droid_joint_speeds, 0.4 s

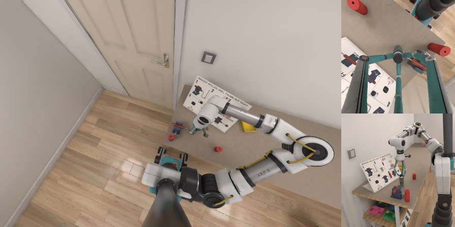R joints 138 43 -118 125 -65 76 163, 379 -107 152, 0 0 -100, 4 100 0, 28, tips 0 -21 199, 20 11 199, -14 10 198. Torso joints 247. Base. Camera 148 9 945, 35 10 -93, 26 -97 0

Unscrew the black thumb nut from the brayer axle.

[-0.02, 0.01, 0.02, 0.00, -0.01, 0.01, -0.11, 0.85, 0.000, -0.001, 0.001, -0.004, -0.002, 0.000, -0.010, 0.006, 0.005, 0.000, 0.000, 0.000, 0.000]
